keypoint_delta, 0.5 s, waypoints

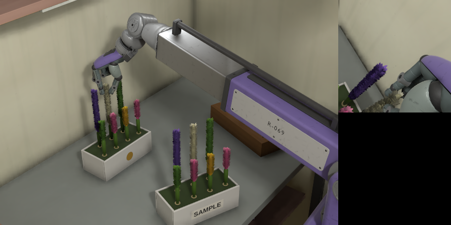R -193 744 1366, 0 100 0, -97 0 24, 8, tips 15 36 121, 24 61 122, 7 58 121, -8 29 64, -17 31 56. Camera 986, -1 52 86, 100 2 0

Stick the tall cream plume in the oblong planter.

R500505500493500502509501498t502510496i498493498m500497499r500500499l501500501
